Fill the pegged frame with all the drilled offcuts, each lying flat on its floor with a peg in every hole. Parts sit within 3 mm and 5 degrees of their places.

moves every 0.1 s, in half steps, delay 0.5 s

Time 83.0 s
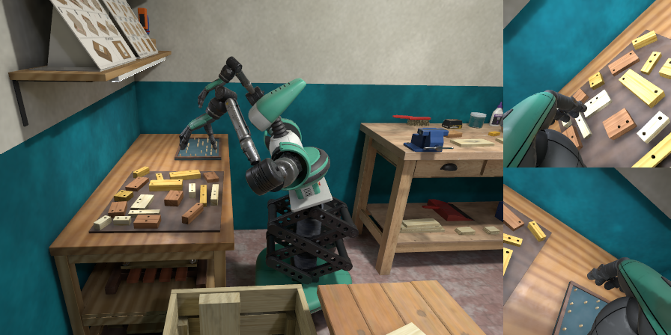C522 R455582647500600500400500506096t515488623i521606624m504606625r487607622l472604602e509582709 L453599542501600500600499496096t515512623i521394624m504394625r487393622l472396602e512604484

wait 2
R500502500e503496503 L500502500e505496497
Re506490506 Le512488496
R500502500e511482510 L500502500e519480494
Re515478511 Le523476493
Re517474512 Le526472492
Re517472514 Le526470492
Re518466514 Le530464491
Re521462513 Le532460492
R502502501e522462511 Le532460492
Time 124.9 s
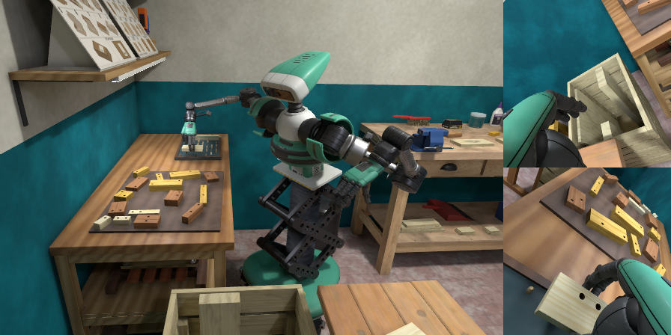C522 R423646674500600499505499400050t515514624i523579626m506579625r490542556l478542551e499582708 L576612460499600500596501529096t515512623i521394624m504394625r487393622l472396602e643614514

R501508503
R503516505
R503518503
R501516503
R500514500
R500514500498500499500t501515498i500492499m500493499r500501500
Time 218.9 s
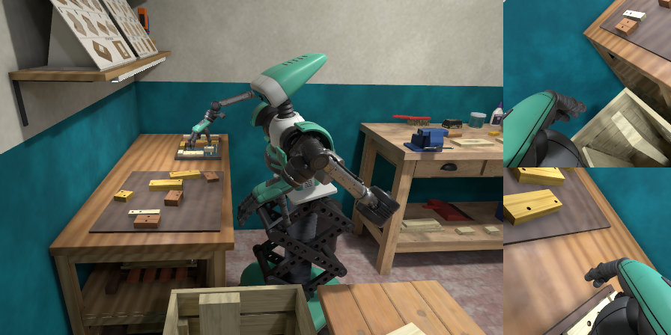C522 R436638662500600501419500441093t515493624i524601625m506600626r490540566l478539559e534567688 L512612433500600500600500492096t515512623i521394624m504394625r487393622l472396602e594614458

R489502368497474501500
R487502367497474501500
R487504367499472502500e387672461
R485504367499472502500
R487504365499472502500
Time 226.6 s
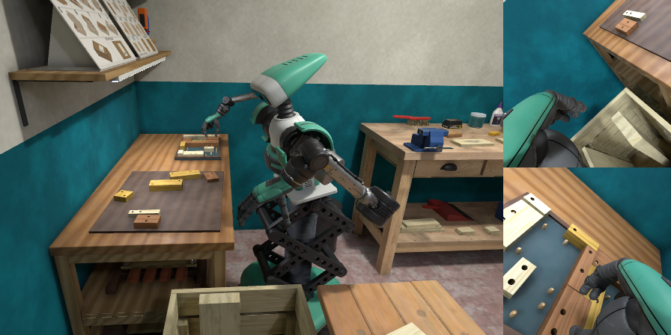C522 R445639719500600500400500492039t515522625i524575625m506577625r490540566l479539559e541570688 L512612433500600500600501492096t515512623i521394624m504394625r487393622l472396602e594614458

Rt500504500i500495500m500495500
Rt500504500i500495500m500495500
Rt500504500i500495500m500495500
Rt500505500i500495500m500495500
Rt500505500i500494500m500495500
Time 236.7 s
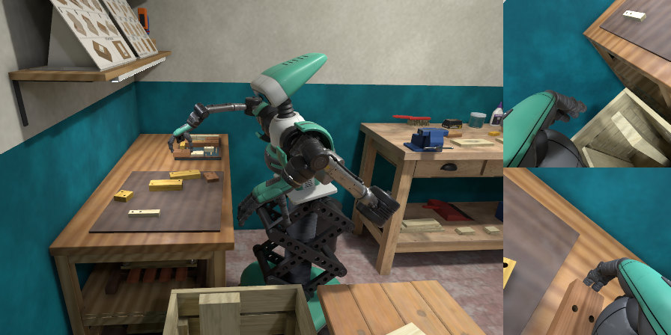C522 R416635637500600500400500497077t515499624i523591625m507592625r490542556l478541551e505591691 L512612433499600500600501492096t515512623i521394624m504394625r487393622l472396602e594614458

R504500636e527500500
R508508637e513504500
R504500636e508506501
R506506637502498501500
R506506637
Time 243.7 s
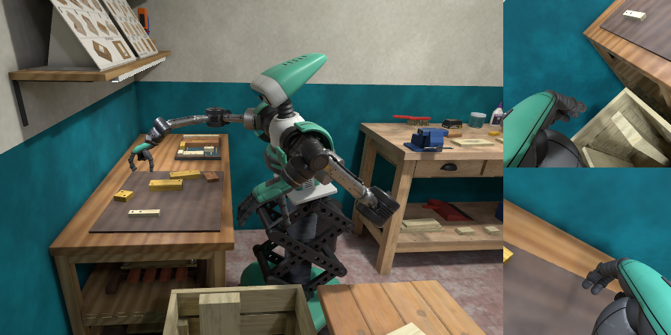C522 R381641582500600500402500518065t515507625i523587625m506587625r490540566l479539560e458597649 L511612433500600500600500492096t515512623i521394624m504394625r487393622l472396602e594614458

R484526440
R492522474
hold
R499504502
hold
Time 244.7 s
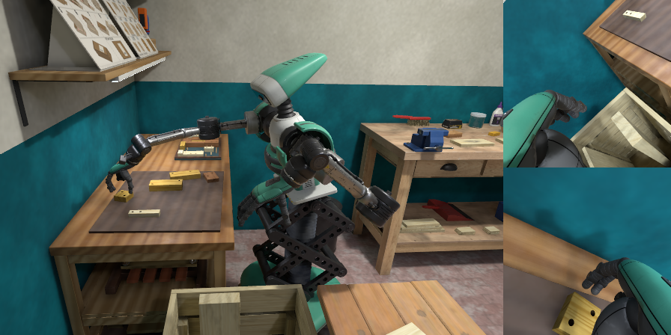C522 R372647545500600501403500523065t515507625i523587625m506587625r490540566l479539560e455598602 L511612433500600500600500492096t515512623i521394624m504394625r487393622l472396602e594614458

R500532500t500504500i500495500m500495500
R500522500t500504500i500495500m500495500
Rt500504500i500495500m500495500
Rt500504500i500495500m500495500
Rt500500499i501500500m501500500
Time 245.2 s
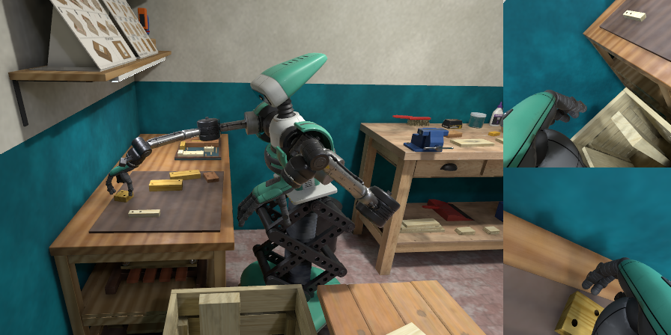C522 R371650545500600500403500523062t515508625i523585625m506586625r490540566l479539560e455600602 L512612433499600500600501492096t515512623i521394624m504394625r487393622l472396602e594614458

Rt500507499i500498499m500498499r500500499l500500499
Rt501514499i499495500m500495499r500500497l500500497
Rt501518498i499492499m500492498
Rr500500497l501500497
Rt501518498i499489499m500489498r500500497
Rr500500497l501501498
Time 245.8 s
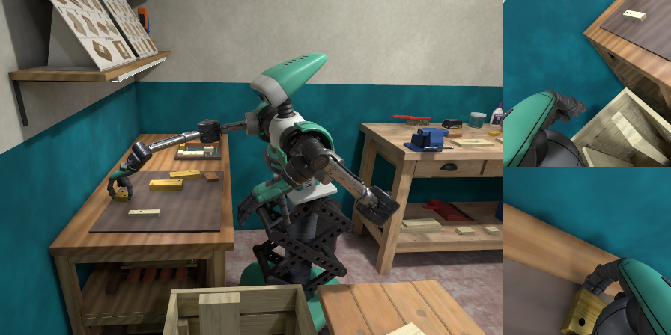C522 R371654545500600500403500523053t515511624i524579625m506579625r490540566l479539560e455602602 L511612433499600500600501492096t515512623i521394624m504394625r487393622l472396602e594614458

R500496500r500500497l500500498
R500482500m499491498r500500497l500500498
R501462503
R509434518500498500500i500491499r500501498l500501498e486466535
R517418537
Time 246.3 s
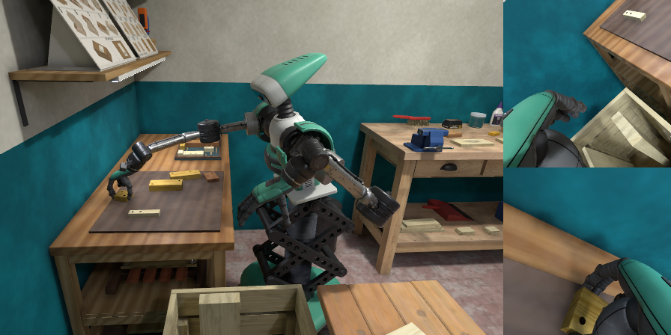C522 R371654545500600500403500523050t515514624i524579625m507579625r490540562l479539556e455602602 L511612433500600500600501492096t515512623i521394624m504394625r487393622l472396602e594614458

R535436574500496500500
R550468603501494498500r499501499l500501499
R560490625501494498500
R561492629501494498500e525500655
R563492630501494498500t502519497r500502499e540496648
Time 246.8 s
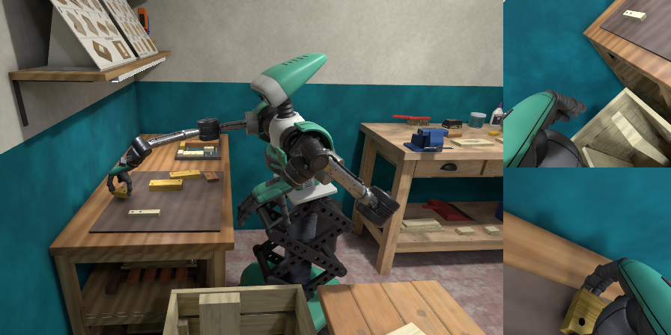C522 R371647546499600500403500523050t515513625i523578626m506578625r490540558l479540553e454599604 L511612433500600500600500492096t515512623i521394624m504394625r487393622l472396602e594614458

R565492629501492498500e553496640
R565490629501492498500e566496631
R563494630501494498500e578496622
R563494630501494498500e591492614
R563498628501494498500
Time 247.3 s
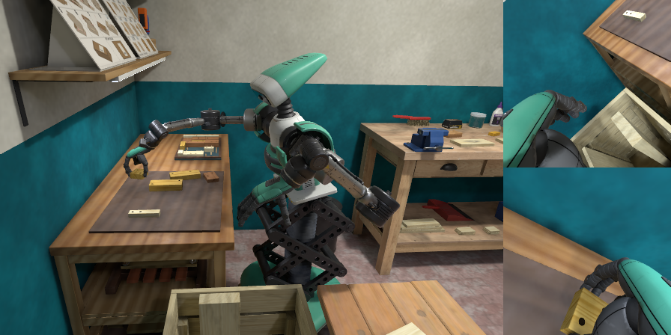C522 R383638570499600500402499519050t515513625i524578626m506578625r490541557l478541551e454596638 L511612433500600500600500492096t515512623i521394624m504394625r487393622l472396602e594614458

R563496628501492498500
R563498628501492498500
R563500630501492498500
R563500628501494498500
R563502628501494498500
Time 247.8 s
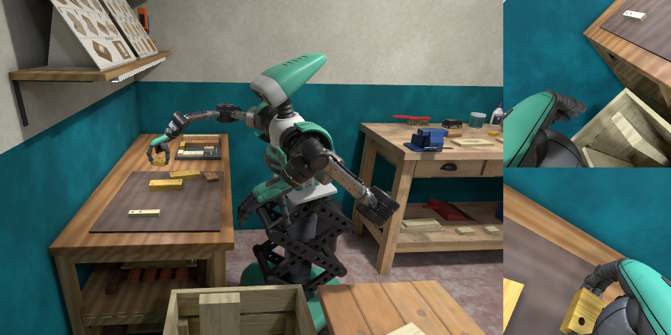C522 R399637602499600500401499513050t516513625i524578626m506578625r490543556l478541551e472595670 L511612433499600500600501492096t515512623i521394624m504394625r487393622l472396602e594614458

R562502626501494498500e638484528
R561504627499494497500
R561504627499494497500
R561508627501494498500
R561508627501492498500
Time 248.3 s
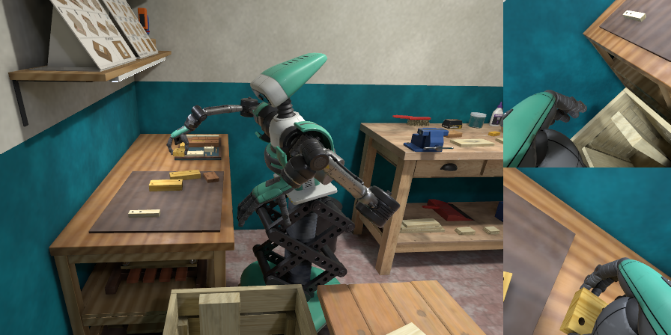C522 R415636634499600500400499507050t516513625i524578626m506578625r490543556l478541551e503591690 L511612433500600500600501492096t515512623i521394624m504394625r487393622l472396602e594614458

R561508627501492498500e588502481
R561506627500494500500e576512479
R559508621500494500500e559516481
R554508612502494501500e543514485
R542514585503494499500t500519497i499491498
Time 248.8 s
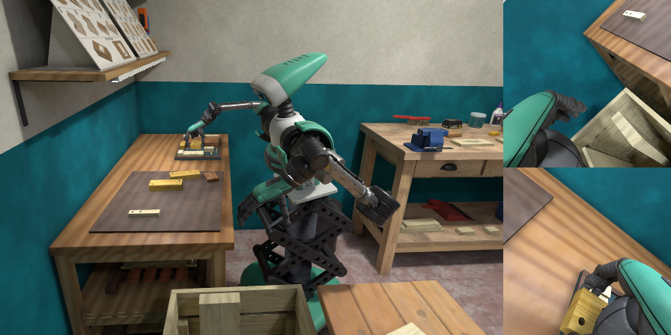C522 R431638665500600500400500502050t516513625i524578626m506578625r490543556l478541551e535587693 L512612433499600500600501492096t515512623i521394624m504394625r487393622l472396602e595614459

R527518553
R509512524
hold
R500500500
hold
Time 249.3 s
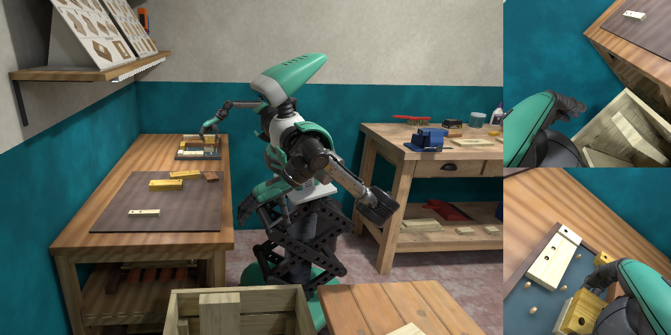C522 R446640695499600499400499496050t516513625i524578626m506578625r490543556l478541551e553589688 L512612433499600500600501492096t515512623i521394624m504394625r487393622l472396602e594614458

hold
R501506498500498500500
R499514496500496500500
R499516497
R498512499
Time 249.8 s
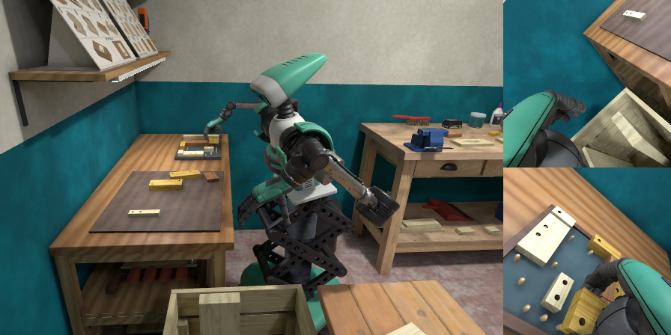C522 R449643703500600500400500495050t515513625i524578625m506578625r490543556l478541551e555591687 L511612433499600500600501492096t515512623i521394624m504394625r487393622l472396602e594614458

R500508500
R500506500
R501506503
R501504504
R499506504
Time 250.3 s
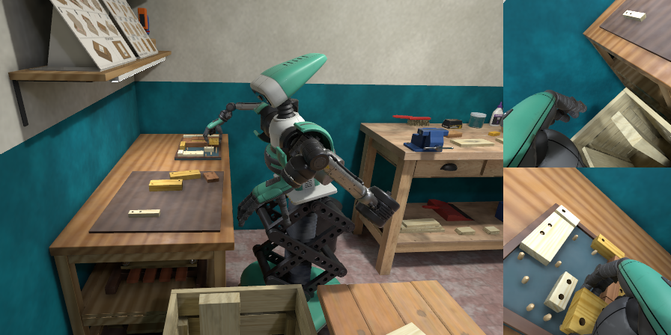C522 R449645702500600500400500493050t515513625i524578625m506578625r490543556l478541551e554591687 L512612433499600500600501492096t515512623i521394624m504394625r487393622l472396602e594614458

R499508502
R500508500
R501506498
R501506498
R501510498
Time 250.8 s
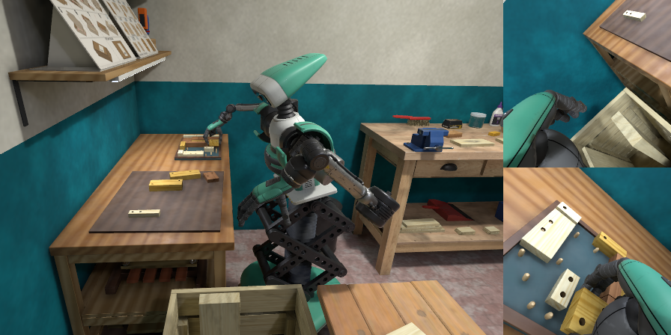C522 R450647703500600500400500493050t515513625i524578625m506578625r490543556l478541551e554591687 L512612433499600500600501492096t515512623i521394624m504394625r487393622l472396602e594614458

R501512498
R501514498
R500512500
R500512500t501514498i499493499m500493498
R500508500t500505500i500498500m500498500
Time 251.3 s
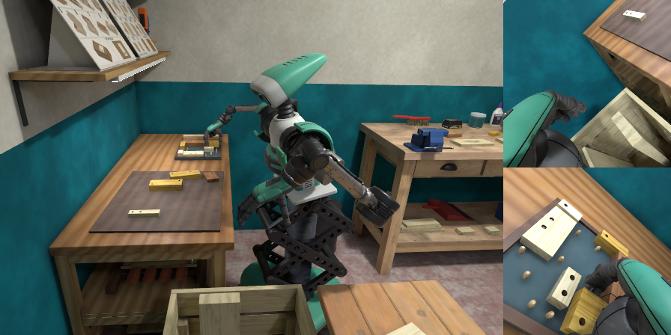C522 R449648703500600500400500493050t515513625i524578625m506578625r490543556l478541551e554591688 L512612433499600500600501492096t515512623i521394624m504394625r487393622l472396602e594614458

R500504500t500499500i500501500m500501500
Rt500499500i500501500m500501500
Rt500499500i500502500m500502500
Rt500498500i500502500m500502500
Rt500495500i500505500m500505500r500499501l500499501
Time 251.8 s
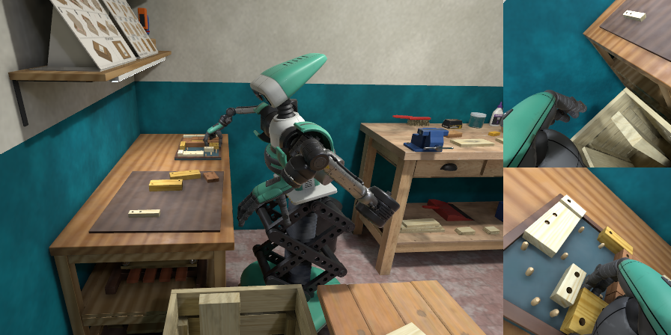C522 R449652702500600500400500493050t515513624i524578625m506578625r490543556l478541551e554591688 L512612433499600500600501492096t515512623i521394624m504394625r487393622l472396602e594614458

Rt500497500r500500503l501498503
Rr500499504l501498505
R500500500r500498507
Rt500501500i500501500
Rr500499505l500500502
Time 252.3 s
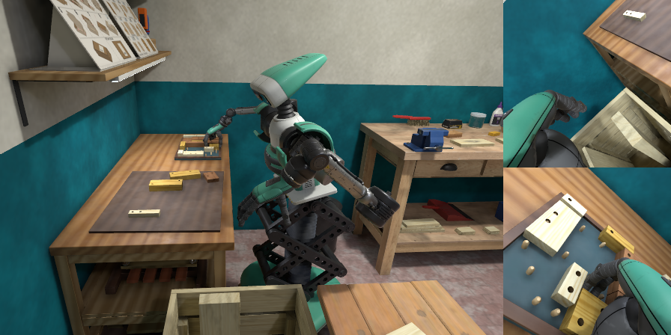C522 R449652702500600500400500493054t515511625i524580625m506580625r490543556l478541551e554592688 L512612433499600500600501492096t515512623i521394624m504394625r487393622l472396602e594614458

R500492500r500500502
R500476500r500500502l500500502
R496456486500498500500
R491442463500492500500l500500502e504498499
R483446429500482500500t500505500i500494500m500494500
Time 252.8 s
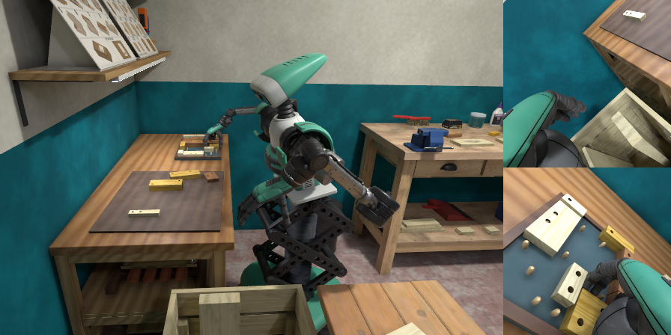C522 R449652702500600500400500493062t515508625i524585625m506585625r490540563l479539556e554592688 L512612433499600500600501492096t515512623i521394624m504394625r487393622l472396602e594614458

R477466398500474500500t500511500i500488500m500489500
R471488377498470499500t500511500i500489500m500489500
R467494369498470499500t500503499i500499500m500499499r500500499e460500514
R467494369498468499500t501508499i500496500m500496499r500500498l501500498e448504517
R469494370500468500500t500502500i500498500m500498500r500500499l501500500e442504517
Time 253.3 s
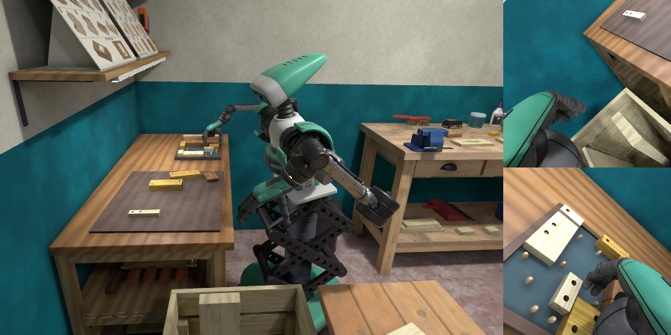C522 R449645699500600500400500491062t515508625i524585625m506585625r490540566l478539559e554591688 L512612433499600500600501492096t515512623i521394624m504394625r487393622l472396602e594614458

R469494370499468502500t500503500m500497500
R469496370498468499500t500499500m500500501r500500501l500500501
R469494370498468499500
R469496370498470499500
R469496370499470502500
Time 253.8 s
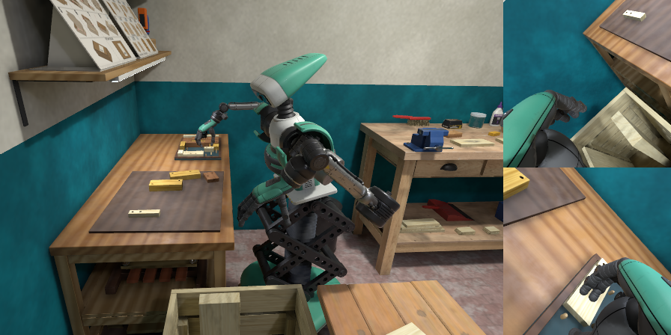C522 R441640670500600500406500467041t515519624i524575625m506575625r490540565l479539559e546590690 L512612433500600500600500492096t515512623i521394624m504394625r487393622l472396602e594614458

R469498370499468502500
R469498370499468502500
R467498369498468499500
R467498369498470499500e376508453
R469502370497470501500e384504443
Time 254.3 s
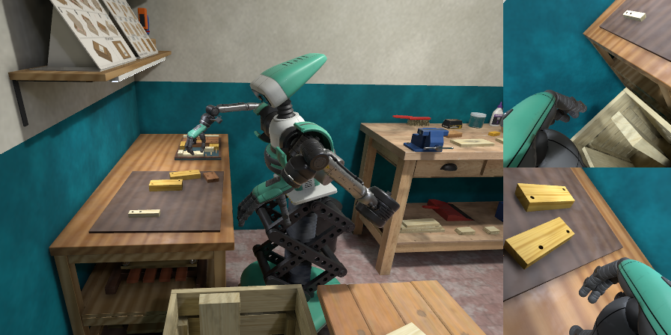C522 R433639638500600500418500443037t515521624i524573625m506573626r490540566l479539560e525590693 L511612433499600500600501492096t515512623i521394624m504394625r487393622l472396602e594614458

R469502370499470502500
R471504370499468502500
R469502370499468502500
R469504370497468501500
R469506370497468501500e417506393
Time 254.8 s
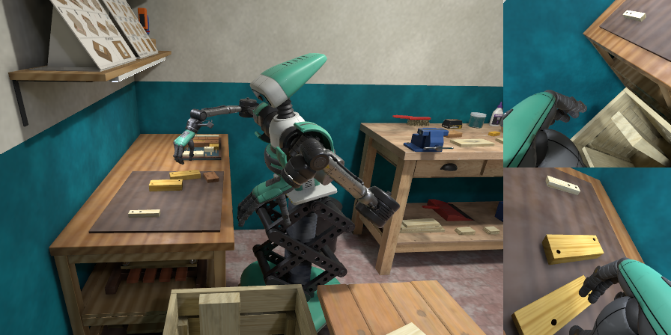C522 R425639605501600500437501423037t515521624i524573625m506573626r490540566l479539560e495593687 L511612433500600500600501492096t515512623i521394624m504394625r487393622l472396602e594614458

R469508370497468501500
R466506371499470502500
R466508371499470502500
R466506371499470502500
R467506369497468501500e476506349
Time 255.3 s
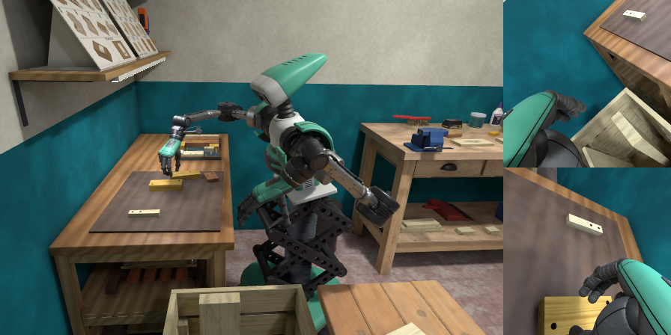C522 R417639573500600500460501408037t515521624i524573625m506573626r490540566l479539560e468595666 L511612433500600500600500492096t515512623i521394624m504394625r487393622l472396602e594614458

R468510378497470501500
R472518392499474502500
R477526415499480502500
R486530445497488501500
R491530476497494501500
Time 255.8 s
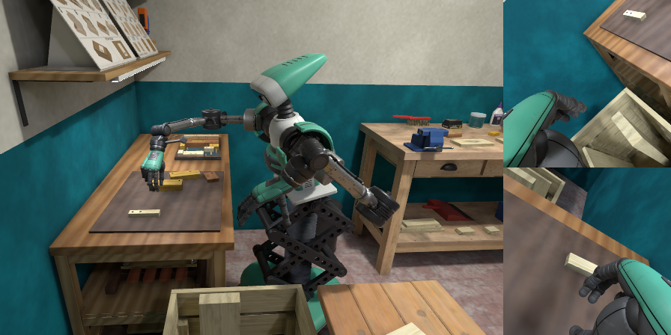C522 R408641540500600501486501401037t515521624i524573625m506573626r490540566l479539560e453597634 L511612433500600500600500492096t515512623i521394624m504394625r487393622l472396602e594614458

R494518494499498502500
hold
hold
R499500502
hold
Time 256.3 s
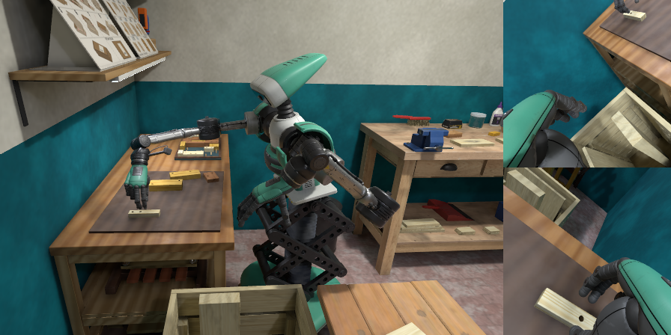C522 R403646516501600500507500400037t515521624i524573625m506573626r490540566l479539560e455599599 L511612433500600500600500492096t515512623i521394624m504394625r487393622l472396602e594614458

R499510502
R497522503m500498499
R497532501t500504500i500496500m500494499
R497532501m500495500
R500522500t500504500i500496500m500496500
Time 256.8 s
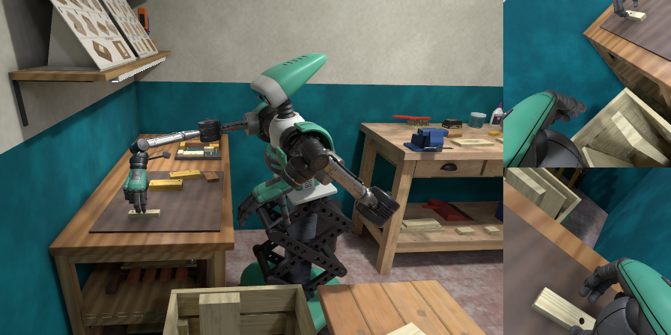C522 R402648515500600500508500400037t515521624i524573625m506573626r490540566l479539560e456600597 L512612433499600500600501492096t515512623i521394624m504394625r487393622l472396602e594614458

Rt500503500i500496500m500496500
Rt500503500i500496500m500495500
Rt500503500i500496500m500495500
Rt500499500i500495500m500501500
Ri500498500
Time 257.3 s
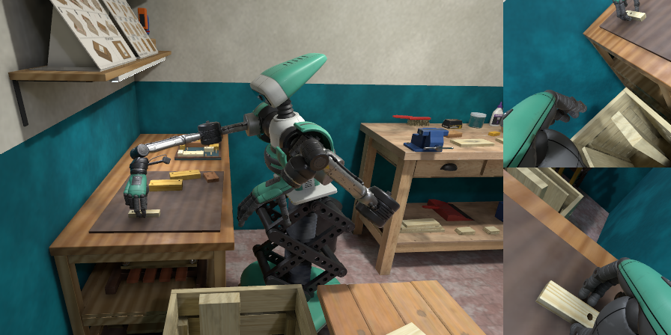C522 R401654515500600500507500400029t515524624i524569625m506568625r490540566l479539560e457602596 L511612433500600500600501492096t515512623i521394624m504394625r487393622l472396602e594614458

Rt500507499m500496499
Rt501515497i499497499m500492498r500500497l500500498
Rt501519495i499493498m500491497l501500497
R500496500i499492497r500500497
R500482500i499491497m500490496r500500497l501501497
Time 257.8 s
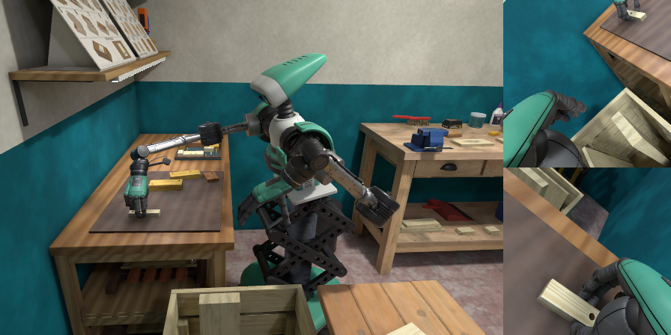C522 R401655515500600500507500400025t515524624i524564626m506565626r490540566l479539560e457603596 L512612433499600500600501492096t515512623i521394624m504394625r487393622l472396602e594614458

R501460504r500500497
R503430518500504500500m499490496r500500497l500500498e484468541
R506420540500512500500r500500497l500500498e475464576
R510442573500520500500e476476618
R516476600501526498500t502517495r500501498l500501498e484492644
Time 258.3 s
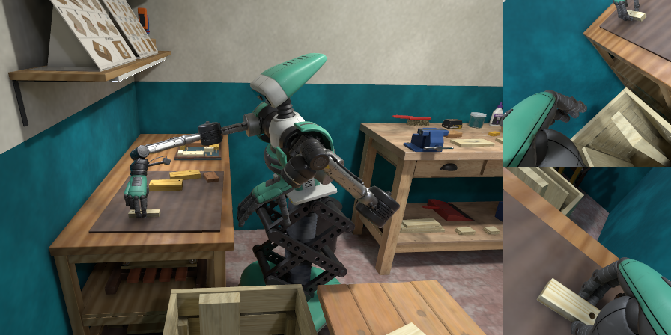C522 R401655515500600500507500400022t515527624i524564625m506564626r490540563l479539557e457603596 L511612433500600500600501492096t515512623i521394624m504394625r487393622l472396602e594614458

R518494619501532498500e498496655
R522494627501534498500e515492654
R522490631500536500500r499501499l500501499e529488648
R523490634500536500500e543488638
R523494634501536498500e553490627
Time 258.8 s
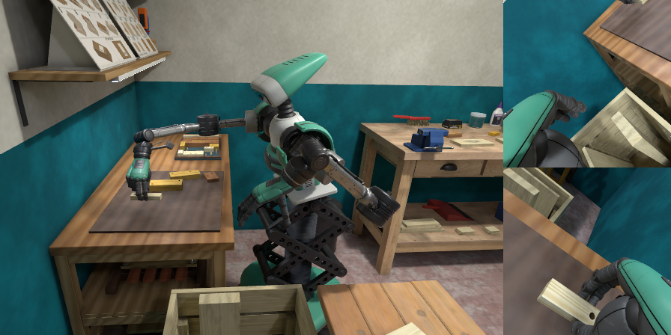C522 R403641525499600500498500400022t515527624i524564625m506564625r491540559l479540553e453597610 L512612433499600500600501492096t515512623i521394624m504394625r487393622l472396602e594614458

R523492634501536498500t501517495r500501499e564488618
R526496633501536498500e573492610
R528494631502536501500e581492600
R530498632503536499500e590494593
R533498631501534498500
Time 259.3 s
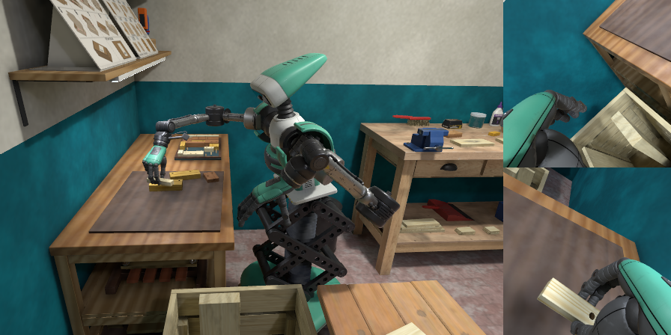C522 R408639557499600500468499405022t516527624i524564625m506564625r490541557l478541551e457595648 L512612433499600500600501492096t515512623i521394624m504394625r487393622l472396602e594614458

R535500631501534498500
R539500631503534499500
R540500629503534499500
R542502629503534499500
R544504630503532499500
